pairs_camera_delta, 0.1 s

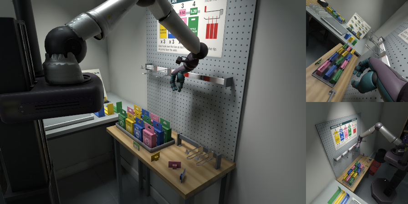R 128 -70 1061, -2 93 36, -61 -29 74, 16, tips 15 32 124, 24 62 126, 6 62 125, -10 40 66, -21 40 59. Base. Camera 606, 0 -95 -31

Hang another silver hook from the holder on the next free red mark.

position x=+24 y=+65 z=-25 rotation rx=-0.4 ry=+0.6 rz=-0.1 grip=+1 thumb thumb_x=+0 thumb_y=-1 thumb_z=+0 index index_x=+0 index_y=+0 index_z=+0 middle middle_x=+0 middle_y=+0 middle_z=+0 ring ring_x=+0 ring_y=+0 ring_z=-1 little little_x=+0 little_y=+0 little_z=+0 | base forward=+0 left=+0 turn_left=+0.0
